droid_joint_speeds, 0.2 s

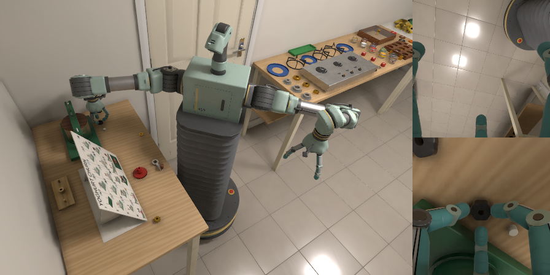R joints 101 52 116 102 73 64 -46, 55 -652 32, 0 0 -100, 56 83 0, 31, tips 0 -25 144, 19 11 144, -20 11 144. L joints 132 97 -100 133 -137 155 -115, 241 440 286, 1 0 -100, 0 -100 0, 142, tips 0 82 147, 71 -41 147, -71 -41 147. Torso joints 430. Base. Camera 994 133 1113, -67 -11 -73, -23 97 7

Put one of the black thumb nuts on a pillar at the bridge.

[-0.09, 0.04, 0.14, -0.06, 0.06, -0.07, 0.05, 0.70, 0.000, -0.030, 0.012, 0.042, 0.026, 0.017, -0.042, 0.027, 0.017, 0.00, 0.00, 0.00, 0.00, 0.00, 0.00, 0.00, 0.00, 0.000, 0.000, 0.000, 0.000, 0.000, 0.000, 0.000, 0.000, 0.000, 0.000, 0.000, 0.000, 0.00]
